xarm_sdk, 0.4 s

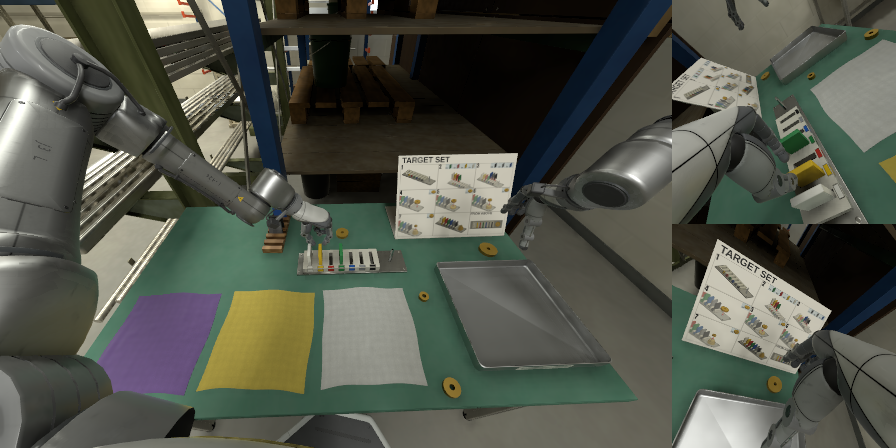R 594 -345 253, 0 0 -100, 99 -14 0, 104, tips 9 -10 133, 25 112 135, 7 113 135, -11 113 131. L 580 147 108, 1 0 -100, -28 96 0, 8, tips 16 -33 134, 16 -68 135, 7 -47 80, -11 -44 71. Base. Head 10 44. Camera 137 13 636, 71 13 -70, 18 -98 0
right.set_servo_cartesian([593.7, -345.1, 252.8, 180.0, 0.0, 82.2])
right.set_gripper_position(850)
right.move_thumb(8.8, -10.0, 133.1)
right.move_index(24.9, 112.2, 134.9)
right.move_middle(6.5, 112.7, 135.3)
right.move_ring(-11.4, 113.1, 131.3)
left.set_servo_cartesian([580.4, 147.0, 108.5, 180.0, 0.8, -164.0])
left.set_gripper_position(67)
left.move_thumb(15.7, -33.3, 133.8)
left.move_index(16.4, -67.9, 135.3)
left.move_middle(7.0, -47.3, 80.0)
left.move_ring(-10.7, -43.9, 70.9)
base.move(0.0, 0.0, 0.0)
head.move(10.1, 44.0)

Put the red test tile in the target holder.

right.set_servo_cartesian([593.6, -344.6, 253.0, 180.0, 0.0, 82.2])
left.set_servo_cartesian([615.1, 182.1, 131.0, 180.1, 1.1, -150.5])
left.set_gripper_position(69)
left.move_thumb(15.1, -33.2, 133.7)
left.move_index(16.1, -68.1, 135.3)
left.move_middle(6.9, -47.3, 80.2)
left.move_ring(-10.6, -43.9, 71.0)
base.move(0.1, 0.0, 0.0)
head.move(10.1, 44.2)
